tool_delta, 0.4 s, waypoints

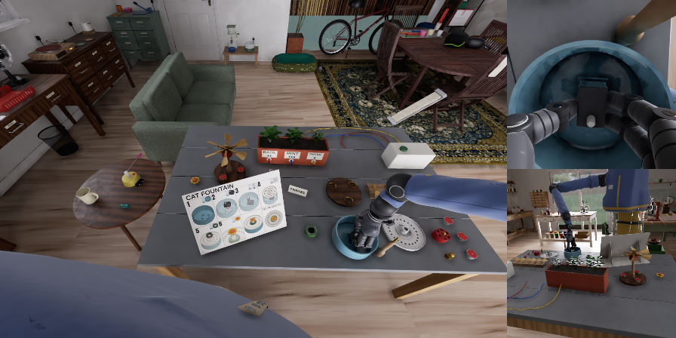R 463 881 373, 1 100 0, -18 0 -98, 31, tips 0 -27 176, 15 26 178, -15 26 178. Base. Camera 1713, 0 75 66, 100 1 0

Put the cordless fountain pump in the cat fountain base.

R500500510500500500485t500513496i500489497m500489497 B500500500
